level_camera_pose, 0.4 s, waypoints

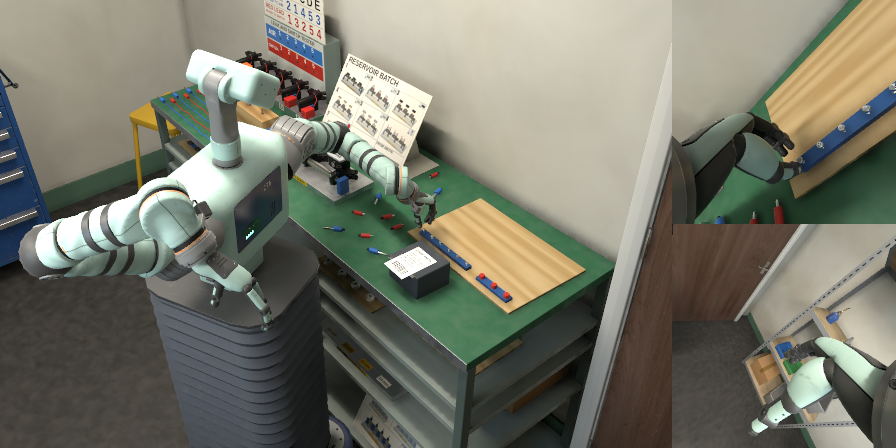R -182 779 811, 0 100 0, 88 0 -47, 81, tips 13 -10 103, 18 89 104, 3 90 105. L 195 1230 1616, 0 100 -1, -78 -1 -63, 18, tips 13 -24 105, 20 -54 105, 6 -54 105. Base. Camera 1284, -3 60 80, 100 4 0
R455695453500600500588500453081t500500500i500500500m500500500 L549808654500600499422499437018t500500500i500500500m500500500 B500500500

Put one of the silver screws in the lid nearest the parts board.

R454695453500600500588500453081 L549813654500600500422500438017t500499500i500501500
